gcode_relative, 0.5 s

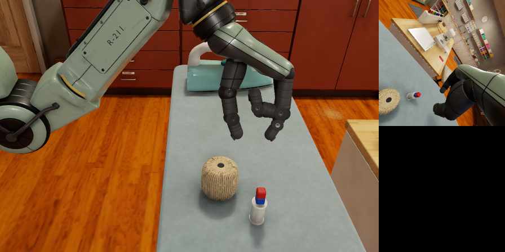R 454 -381 1076, -25 -23 -94, 67 -74 0, 18, tips 19 30 149, 20 83 150, 8 52 89, -13 48 79. Camera 77 -612 1389, 58 57 -58, 71 -70 1

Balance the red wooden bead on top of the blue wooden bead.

M2
